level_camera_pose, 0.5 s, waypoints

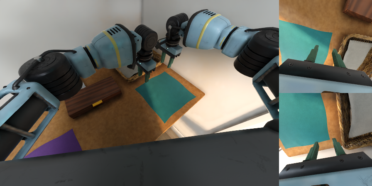R 159 404 490, -1 100 0, -60 -1 80, 46. L 21 405 378, 0 100 0, -60 0 80, 46. Base. Head -7 56. Camera 507, 0 83 56, 100 0 0
R540601372499600500440499580046 L505601344500600500440500580046 B500500500 E500500

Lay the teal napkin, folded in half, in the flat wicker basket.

R540601373498600501441498580046 L505602345499600500440499580046 B442474496
